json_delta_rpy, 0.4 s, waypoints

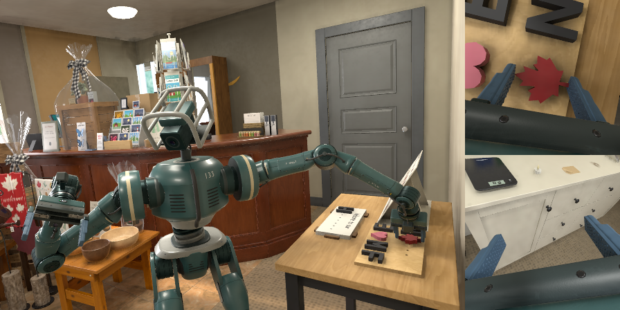R 367 -392 295, 90 -2 -44, 17 -90 40, 110. L 346 744 36, -31 38 -87, 79 62 -1, 72. Base. Camera 1184 -185 570, -94 30 -16, 32 94 -9

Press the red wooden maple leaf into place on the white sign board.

{"right": {"position": {"x": -0.2, "y": -0.3, "z": 0.0}}, "left": {"position": {"x": -20.6, "y": -2.8, "z": 41.0}, "rotation": {"roll": -0.9, "pitch": -0.1, "yaw": -12.7}, "grip": 0.53}}
